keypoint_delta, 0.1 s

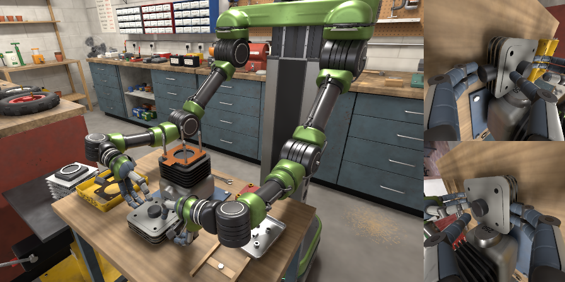R -231 480 589, 51 77 -39, -61 64 47, 68, tips 0 -51 145, 12 35 146, -12 35 146. L -128 509 510, -53 76 39, -60 -65 46, 55, tips 0 36 146, 12 -37 147, -12 -37 147. Base. Camera 549, -2 44 90, 100 4 0

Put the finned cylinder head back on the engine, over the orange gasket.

R503508498502497498497503502t500500500i500503501m500503500 L497502503503503497497497501t500500500i500500500m500500500 B500500500
